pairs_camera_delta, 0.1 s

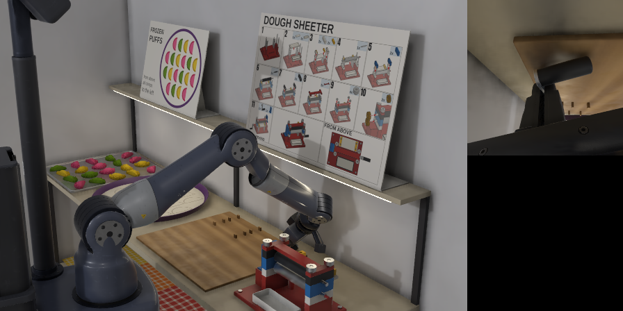R 169 259 1913, -29 52 81, -72 43 -54, 3. Base. Camera 1669, 0 -95 -31

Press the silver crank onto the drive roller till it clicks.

position x=-8 y=-15 z=-12 rotation rx=+3.4 ry=+1.0 rz=-6.5 grip=-3 | base forward=+0 left=+0 turn_left=+0.0
